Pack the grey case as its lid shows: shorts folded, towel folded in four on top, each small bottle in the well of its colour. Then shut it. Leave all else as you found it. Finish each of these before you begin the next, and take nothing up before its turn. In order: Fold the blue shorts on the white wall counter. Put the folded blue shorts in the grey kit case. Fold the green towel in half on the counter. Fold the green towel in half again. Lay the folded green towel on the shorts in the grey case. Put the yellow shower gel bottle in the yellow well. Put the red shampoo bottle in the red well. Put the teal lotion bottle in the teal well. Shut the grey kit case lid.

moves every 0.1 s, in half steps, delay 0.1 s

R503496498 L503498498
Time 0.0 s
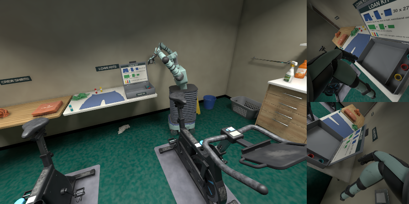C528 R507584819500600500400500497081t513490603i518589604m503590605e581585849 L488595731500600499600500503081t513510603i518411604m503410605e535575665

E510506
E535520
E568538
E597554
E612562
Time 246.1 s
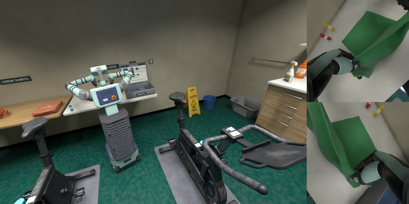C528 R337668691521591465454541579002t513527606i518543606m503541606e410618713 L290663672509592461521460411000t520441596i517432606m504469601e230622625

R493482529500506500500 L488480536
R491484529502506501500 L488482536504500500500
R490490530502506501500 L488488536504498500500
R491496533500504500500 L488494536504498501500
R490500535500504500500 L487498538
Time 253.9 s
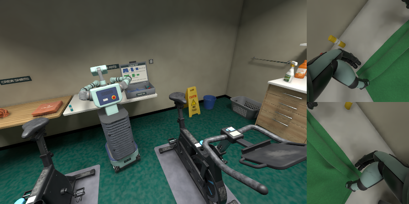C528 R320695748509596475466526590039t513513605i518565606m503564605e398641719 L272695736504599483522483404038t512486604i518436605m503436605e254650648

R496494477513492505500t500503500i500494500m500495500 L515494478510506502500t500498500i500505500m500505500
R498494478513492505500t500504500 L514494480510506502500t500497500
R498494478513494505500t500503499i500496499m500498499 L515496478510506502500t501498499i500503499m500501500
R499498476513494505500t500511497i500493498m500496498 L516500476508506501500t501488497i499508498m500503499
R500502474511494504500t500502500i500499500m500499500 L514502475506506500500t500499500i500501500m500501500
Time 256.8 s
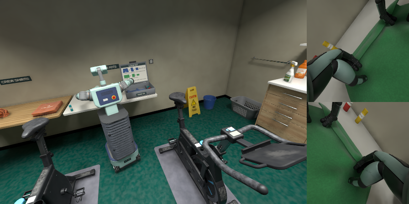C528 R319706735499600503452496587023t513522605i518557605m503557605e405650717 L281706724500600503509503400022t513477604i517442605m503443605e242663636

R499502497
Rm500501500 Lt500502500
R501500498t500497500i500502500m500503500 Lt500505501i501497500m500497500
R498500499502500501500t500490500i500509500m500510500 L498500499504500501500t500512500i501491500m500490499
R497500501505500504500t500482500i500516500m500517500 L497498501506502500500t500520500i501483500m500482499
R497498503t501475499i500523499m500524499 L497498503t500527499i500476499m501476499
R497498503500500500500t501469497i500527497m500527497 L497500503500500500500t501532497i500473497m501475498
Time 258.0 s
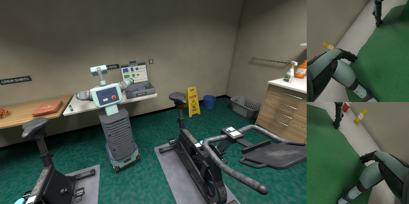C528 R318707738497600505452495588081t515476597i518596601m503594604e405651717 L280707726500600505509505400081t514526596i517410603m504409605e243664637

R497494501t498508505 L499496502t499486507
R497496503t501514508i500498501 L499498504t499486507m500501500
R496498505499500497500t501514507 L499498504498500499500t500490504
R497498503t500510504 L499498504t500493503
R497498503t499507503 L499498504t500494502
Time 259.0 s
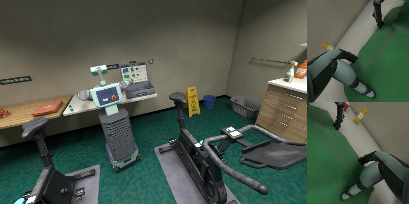C528 R316706740499600504452496588081t512490603i518590604m503590605e403651718 L280707729500600504509504400081t513511603i517410604m504411605e245663639

R497500503 L500500506
R499500504500500500500 L499500504500500500500
R496500505t501503501 L499500504t501496501m499500500
R496500505 L500500506
R497500503 L500500504
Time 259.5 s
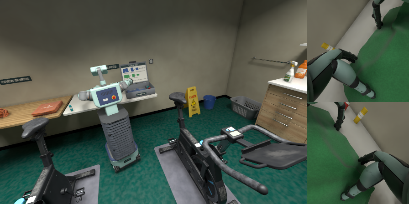C528 R315707742499600503452497588081t512490603i518590604m503590605e402651718 L280707731500600503509503400081t512510603i517410604m503410605e246662640

R499500502 Lt501497501
hold
Rt501504501m500499500
hold
Lm501500500
Rt501503501
hold
Rt502504501
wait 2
Rt501504501
Rt501505501
hold
Rt501504500
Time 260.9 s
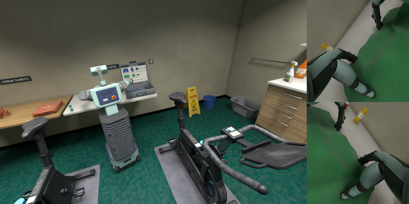C528 R315707742499600503452497587081t513491603i518589604m503590605e401651718 L280707732500600503509503400081t513510603i517410604m504410605e247662641

Rt501502500 Lm500501500
hold
hold
hold
Lt502497501
hold
Rt500502500 Lm499500500
Lt502496501
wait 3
Rm500500501 Lt501497500
hold
Lt501496500m500500499
Lm501500500
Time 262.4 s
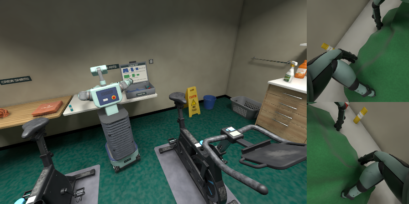C528 R315707742499600503452497588081t513493603i518590604m503590606e402651718 L280707732500600503508503400081t514508603i517410604m503410605e247662641

Lt500498500
hold
Rm500500499
Lt499499500
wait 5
Lt499499500
Lm500501500
hold
Rt499501500
hold
Lt499499500
hold
R500498500 L498498499m499500501
R500490500 L498490499
R500482500 L500482500t498499500
R500470500 L500472500
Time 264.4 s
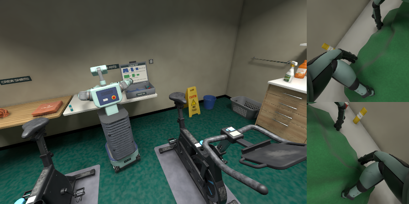C528 R315706743499600503452497588081t513493603i518590604m503590605e402651718 L280706732500600503509503400081t513507603i517410604m503410606e247662641

R500462500500498500500t500498501 L499462497t500503501
R501462496498494499500t500496500 L498460493499504502500t501504501
R504464495498492499500 L498464488497508501500m501500499
R509466495498490499500t500498500 L494466483498510499500
R512468492498490499500 L493466480498512499500
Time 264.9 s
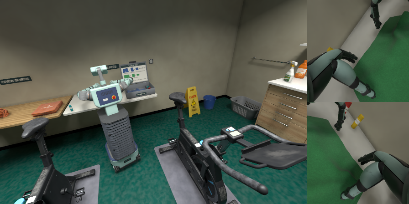C528 R316697743499600502448498585081t512490603i518590604m503590605e403646718 L279697731500600502505502400081t513510603i517410604m503411605e245658641

R514468491498490499500 L492468477496510499500
R514468491498490499500 L493470476496510499500
R512474492499492497500 L494474478498508499500
R507482494499494497500 L495482485500506500500
R503490497 L497490492
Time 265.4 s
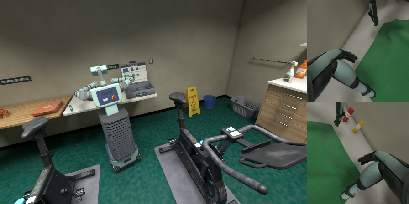C528 R319689741500600501440499580081t512489603i518590604m503590605e408641717 L277689726500600501495501400081t513510603i517410604m504411605e240654637

hold
hold
hold
hold
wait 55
R494498498500492500500t500504501i500496501m500495500 L507498492500508500500t500492501i500509501m500505500
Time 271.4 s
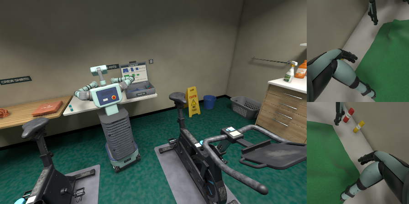C528 R320689741500600500440500580081t512489603i518590604m503590605e409641717 L277689725500600500495500400081t513510603i517410604m504411605e239654637

R487498499500484500500t500509501i500491501m500490500 L515498484500516500500t500491501i500510501m500510500
R482498502499476502500i500491501m500488500 L522498477500524500500i500508501m500511500
R477498504501468503500t500506500m500494500 L528500472500532500500t500495500i500505500m500506500
R474500505502466501500t500505500i500496500m500496500 L533500470500534500500i500504500m500501500
R474500505500466500500t500509501i500495500m500497500 L533500470500534500500t500488501i500509501m500503501
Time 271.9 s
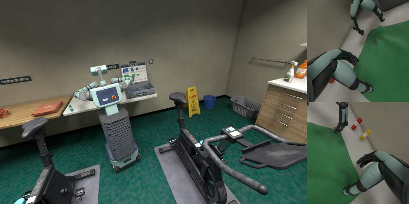C528 R315690742500600500424500565067t513499604i518579605m503578605e408643717 L283690720500600500473500404066t513500604i517422605m504422605e238655635

R475500503500464500500t500502500i500499500m500499500 L531500469501536498500t500498500i501501500m500502500
R475500503501464503500i500499500 L531500469501536498500
R473500502501466503500 L530502473500534500500
R476502501500466500500 L531502476500534500500
R476502501500466500500 L530502478500534500500
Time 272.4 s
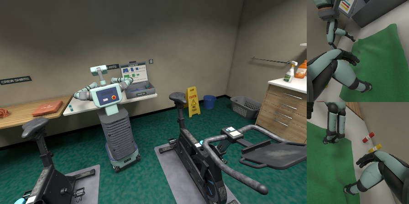C528 R308691743499600500407499536062t513502604i518576605m504577605e403646718 L292691713500600501443501418061t513497604i518424605m504424605e237658633

R477504499502466501500i500501500 L529504481498534499500
R477508497501466503500 L528508483499534497500
R478512496499464502500 L527512485501536498500
R479518494500464500500 L526518489500536500500
R479522494502466501500 L527522491500534500500
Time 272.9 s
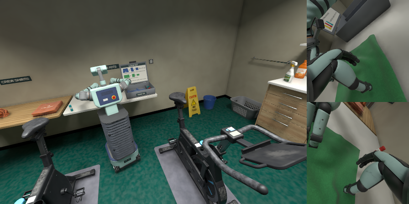C528 R301694744499600499400499502062t513502604i518577605m504577605e394651718 L299694709501600501418501442061t513498604i518424605m504424605e240662635

R480524496502466501500 L527526491501534498500
R480526496502468501500 L525526491501532498500
R483520495502474501500 L520520493500526500500
R489510496500480500500 L514512493500520500500
R495504496500490500500
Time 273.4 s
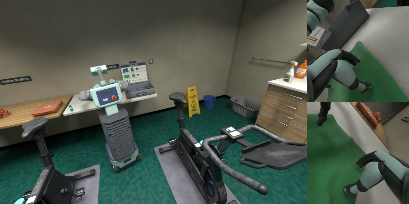C528 R296701743498600499404498473062t513502604i518577605m504577605e383657717 L306701707502600500405502468061t513498604i518424605m504424605e246666639

L503498497
hold
hold
R501500498 L499500497
R501504498 L499504497
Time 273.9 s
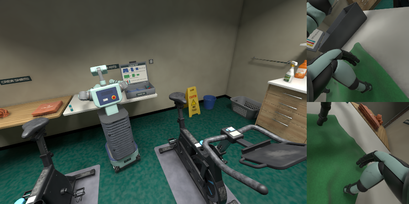C528 R296702743498600499404498471062t513502604i518577605m504577605e381658717 L307702707502600500404502471061t513498604i518424605m504424605e247667639

R501508496 L501508498
R501510496 L501512498
R501512498 L501514498
R501512498 L501512498
R501508496 L501510496
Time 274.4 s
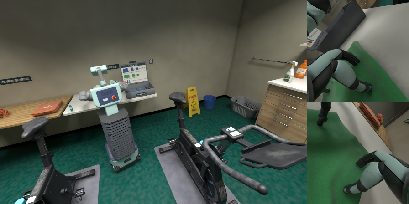C528 R296705743498600499404498471062t513502604i518577605m504577605e381660716 L307705707502600500404502471061t513498604i518424605m504424605e248669639

R501504496 L500506496
L499502497
R501502498
Ri500499500
Rm500499501 Li499499500
Rt501504500i500498500m500497500 Lt501497500i499504500m500503500
Rt501506500i500495500m500495500 Lt500494500i500507500m500505500
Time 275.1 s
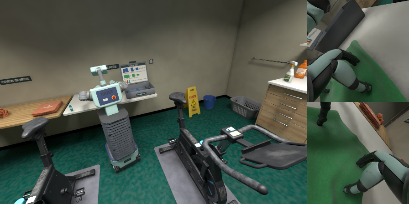C528 R296706743498600500404498471062t512502604i518577605m503577605e381661716 L307707707502600500404502471062t512498604i518424605m504424605e248670639

Rm500495500 Lm500505500
Rt500506500i500495500m500495500 Lt500494500i500506500m500505500
Rt500506500i500495500m500495500 Lt500494500i500506500m500505500
Rt500506500i500495500m500495500 Li500506500m500505500
Rt500506500i500495500m500495500 Lt501495500i500505500m500505500
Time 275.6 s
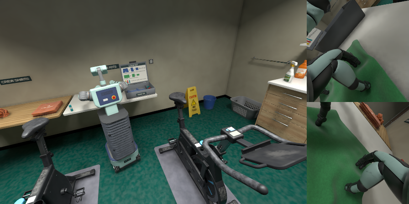C528 R296706743498600500404498471051t512507604i517571605m503570605e381661716 L307707707502600500404502471049t512493604i518432605m504431605e248670639

Rt500506500i500495500m500495500 Lt501494500i500505500m500504500
Rt500506500i500495500m500495500 Li500505500m500504500
Ri500495500m500495500 Lt500495500m500504500
Rt500505500i500495500m500495500 Lt500495500i500504500m500504500
Ri500495500m500496500 Li500504500m500504500
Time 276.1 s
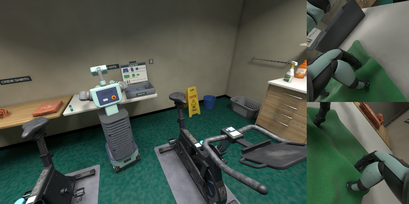C528 R296706743498600500404498471039t512512604i517564605m503563605e381661716 L307706707502600500404502471038t512488604i518438605m504436605e248670639

Rt501504500i500495500m500496500 Lt500495500i500504500m500504500
Rt501505500i500495500m500496500 Lt500495500i500504500m500504500
Ri500494500m500496500 Li500504500m500504500
Rt500505501i500494500m500496501 Lt500495500i500504500m500504500
Rt500505500i500494499m500496500 Li500505500m500504500
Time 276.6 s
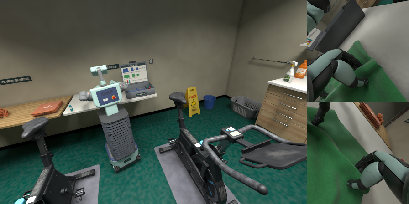C528 R296706743498600500404498471029t512516604i517557606m503557605e381661716 L307706707502600500404502471029t512484604i518443605m504442605e248670639

Rt500505500i500493500m500495500 Lt500495500i500505500m500504500
Rt500507500m500495500 Lt501495500i500506500m500504500
Ri500494500m500495500 Lt501494500i500506500m500504500
Rt500507499i500492499m500495500 Lt501494500i500507500m500505500
Rt500504499i500492499m500494500 Lt500493500i500508499m500505500
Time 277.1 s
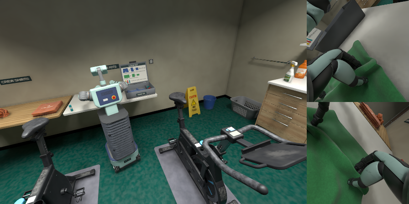C528 R296706743498600500404498471019t512519605i518551606m503552606e381661716 L307706707502600500404502471021t512481605i518449606m504447605e248670639

Ri500492499m500494499 Lt500497500i500509499m500505500
Ri500492498m500493499 Li500508499m500505500
Ri500497499m500493499 L500504500i500508498m500506500
Rm500493499 Li499508497m500506499
Rt500505499i500497499m500498499 Lm500507499
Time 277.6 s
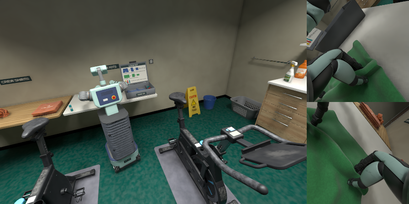C528 R295706743498600500404498471015t513519605i518546606m503546606e381661716 L307706707502600500404502471014t512482605i518458605m504452606e248670639

Rt501518496i499488496m501494497 Lm500507499
Rt503530490i498480491m501490494 Lm500506499
Rt504537484i497476487m501487493 Lt501486497i499504498m500503498
Ri497477487 Lt503472492i498512494m500507496
Rm501488493 Lt505461484i497519488m501511493
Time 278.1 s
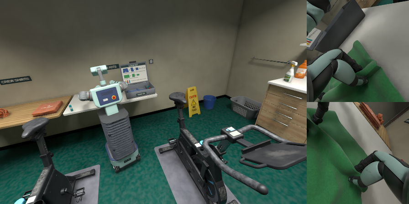C528 R296706743498600500404498471006t514525604i518543605m503544605e381661716 L307706707502600500404502471010t512482605i517463604m504457606e249670639

Rt503534484i497476487m501487493 Lt505460482i497520487m501512493
Lt505461482
Ri497475486m502487493
Rt503535483m501486493 Lt506461482m502511494
hold
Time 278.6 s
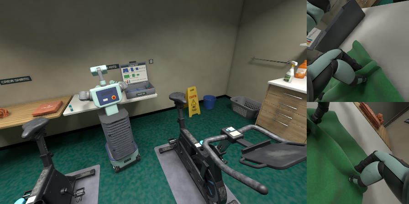C528 R295706743498600500404498471005t515525604i518542606m503543605e381661716 L307706707502600500404502470005t512479605i518463604m503458605e249670639

Rt503536483
Ri496475485 Lm500512493
hold
Lm500511494
Rm501486492
hold
Rm501486492
hold
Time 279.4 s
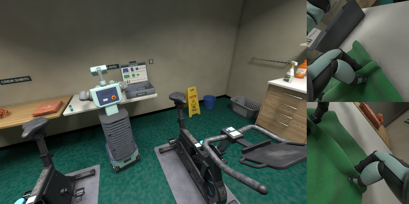C528 R295706743498600500404498471005t515525605i518542605m504542606e381661716 L307706707502600500404502471005t512479605i518463604m503459605e248670639

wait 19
R503498499 L499496497
R503490499 L499488497
R501480498 L500478500
R501470496 L501470498
R501464496 L501466496
R501464496e497478503 L501466496
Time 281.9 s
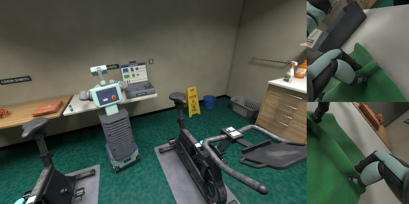C528 R296703743498600500404498471005t515525605i519542605m504542606e381659717 L307703707502600500404502470004t512478605i518463604m503460605e248667639

R501466496 L500466496
R501466496 L500468496
R500468496 L499468497
R500468496 L501466496
R500466494 L502466494
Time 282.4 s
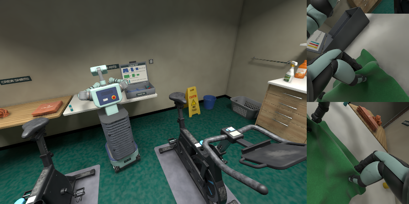C528 R296694743498600500404498471005t515524605i519542605m504542606e382653718 L307694707502600500404502470004t512478605i518463604m503460605e246662640

R502466494 L500468494
R502468494 L500468494
R502468494 L502466494
R502466494 L502466494
R500466494 L500468494
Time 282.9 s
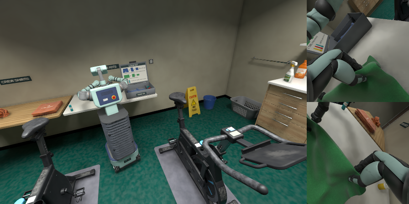C528 R296685742498600500404498471005t515524605i519542605m504541606e383649718 L307685706502600500405502470004t512478605i518463604m503460605e245657641

R500466494 L500468494
R502468494 L502468494
R502468494 L502468494
R500466494 L501468492
R500466494 L501466492
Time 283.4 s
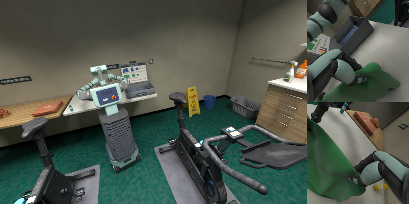C528 R296677741498600500404498471005t515524605i519542605m504541606e383645719 L308677705502600500405502470004t512478605i518463604m503460605e244652642

R502468494 L500468494
R502474494 L502474494
R501480496 L501480496
hold
hold
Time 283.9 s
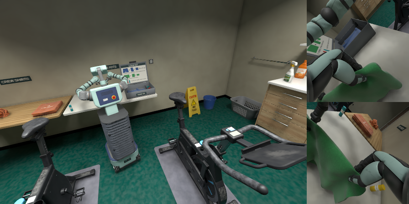C528 R297670741498600500404498471005t515524605i519542605m504541606e383641719 L308670704502600500405502470004t512478605i518463604m503460605e244647642

hold
L501496496
hold
hold
hold
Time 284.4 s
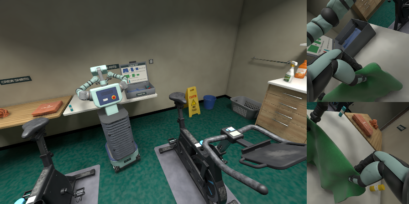C528 R297670741498600499404498471005t515524605i519542605m504541606e383641719 L308670704502600500405502470004t512478605i518463604m503460605e244647642

hold
hold
hold
hold
hold
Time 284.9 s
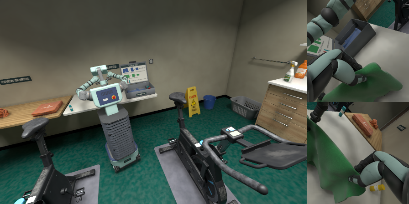C528 R297670741498600499404498471005t515524605i519542605m504541606e383641719 L308670704502600500405502470004t512478605i518463604m503460605e244647642

hold
hold
hold
L499496497
hold
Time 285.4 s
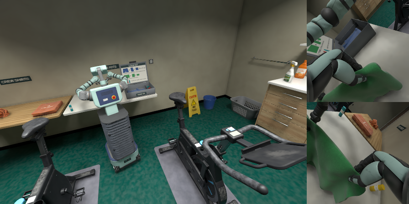C528 R297670741498600499404498471005t515524605i519542605m504541606e383641719 L308670704502600500405502470004t512478605i518463604m503460605e244647642

hold
hold
hold
hold
hold
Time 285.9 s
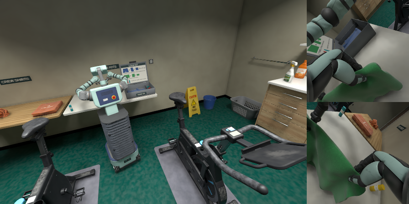C528 R297670741498600499404498471005t515524605i519542605m504541606e383641719 L308670704502600500405502470004t512478605i518463604m503460605e244647642

hold
hold
R500488489499498504500 L504490491499498502500
R499480480498494506500 L505482483498496506500
R501474470497492507500 L508474475497494507500
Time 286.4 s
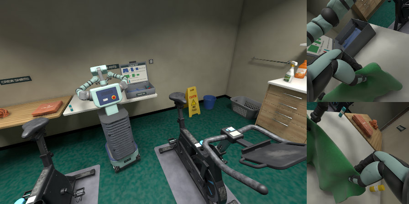C528 R296669740497600499405497470005t515524605i519542606m504541606e383641719 L308669704502600500405501470004t512478605i518463604m503460605e244646642

R500468463496490509500 L510466470496490509500
R498466462496490511500t502536482 L511464468496490511500
R498464462494490510500 L511464468496490511500
R500466463494488509500 L511466468496490511500
R500466463496488511500 L511466468494490510500
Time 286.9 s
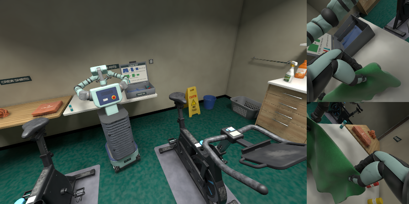C528 R296661731489599495408488462004t516525604i519542606m504542606e386640719 L310661696492600496408492462004t511478605i518463604m503460605e242636641

R500466461496490511500 L513464468494490509500t506461482
R500464461494490510500i495474485e502494501 L513464468496490509500
R498464462494488510500 L511464468496488511500
R497466464496488511500 L510466470494490510500
R499474470496492509500 L508472475494492509500
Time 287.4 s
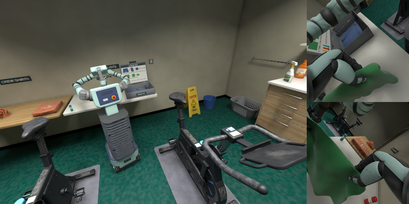C528 R295652721480597489414477454004t516526604i519543606m504542606e388639719 L313652687483598491414481453004t511478605i517463603m503460605e243623640

R500480478496494505500 L506480481498494506500
R500488489 L504488489
R500496496499498502500
hold
hold
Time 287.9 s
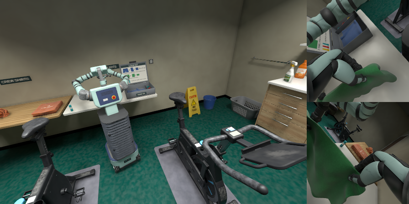C528 R295648717476596486418472450004t517526604i519543606m504542606e388639719 L314648684480597488417476450004t511478605i517463603m503460605e244617639

R500496496 L500496496499500502500
hold
B500497498
B499489493
B498477486
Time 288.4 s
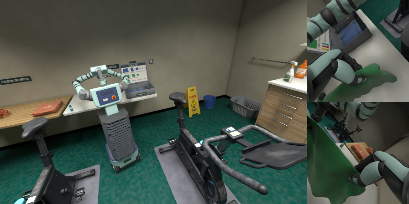C528 R295648717476596486418472450004t517526604i519543606m504542606e389639719 L314648684479597488417476450004t511478605i517463603m503460605e245617640

B498464479
B497454473
B495446468
B495441464
R502494494 B495439463
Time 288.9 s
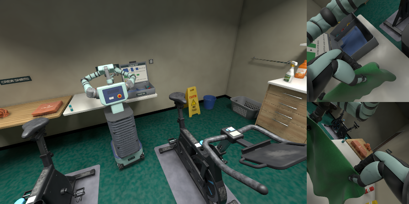C528 R326648731475596488414472457004t516526604i519543606m504542606e419639725 L342648696478597489413476458004t511478605i517463603m503460605e269617658

B495440464
B495444467
B496451471
B497461476
B498472483
